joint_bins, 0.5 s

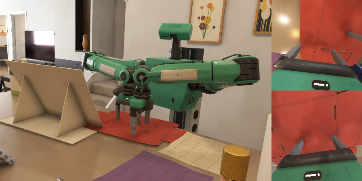R joints 100 9 -96 97 -81 84 -110, 505 77 935, 1 0 -100, 30 -95 0, 100. L joints 112 44 -110 101 107 -84 -20, 580 230 964, -5 -2 -100, -96 -29 5, 110. Torso joints 550. Base. Camera 1220 814 1286, -70 -68 -20, -70 71 6

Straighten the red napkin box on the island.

128 128 128 128 128 128 128 232 124 126 128 121 126 129 123 255 128 128 128 128
